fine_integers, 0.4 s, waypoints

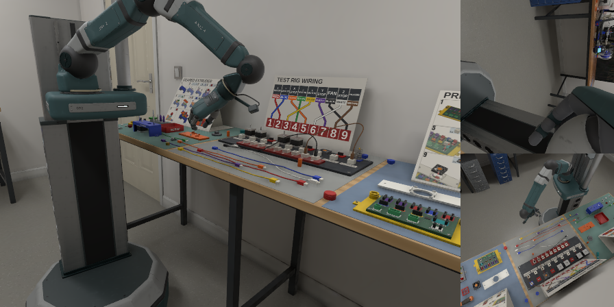R 400 271 137, -70 19 -69, -11 -98 -16, 8, tips 15 30 124, 16 63 125, 6 43 74. Base. Camera 1161 -153 297, -78 56 -27, 57 82 3
39965,27136,13721,-27241,551,11365,783,1497,3037,12411,1552,6310,12502,584,4329,7412,0,0,0

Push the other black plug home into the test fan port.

39987,27193,13769,-27242,552,11367,817,1491,2951,12460,1539,6285,12499,571,4338,7434,-2137,-61,624
